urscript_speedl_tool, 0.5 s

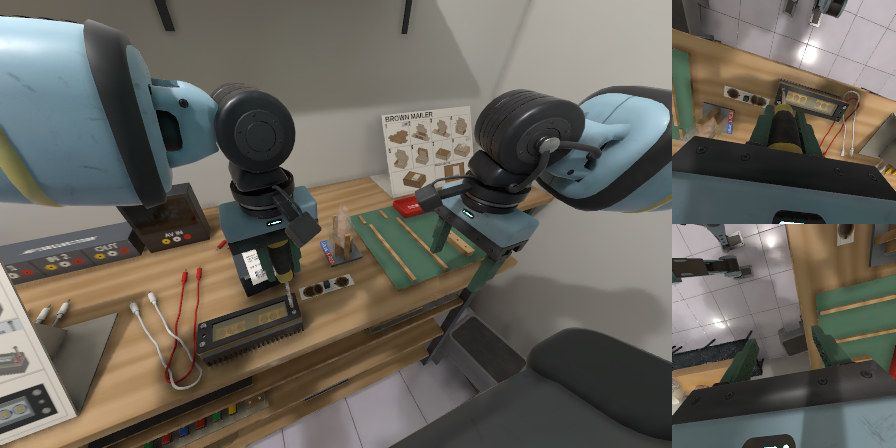R 195 281 243, 0 100 -1, -36 1 93, 75. L -82 272 227, 0 100 0, -90 0 -43, 29. Base. Head -21 39. Camera 472, 0 63 77, 100 0 0

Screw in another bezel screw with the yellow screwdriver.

speedl(in_tool([0.000, 0.000, 0.000, 0.00, 0.00, 0.00]), a=5) # right
rq_move(82) # right
speedl(in_tool([0.001, -0.005, 0.002, 0.00, -0.01, -1.82]), a=5) # left
rq_move(255) # left
set_base([0.000, 0.000, 0.000])
set_head([0.00, 0.00])
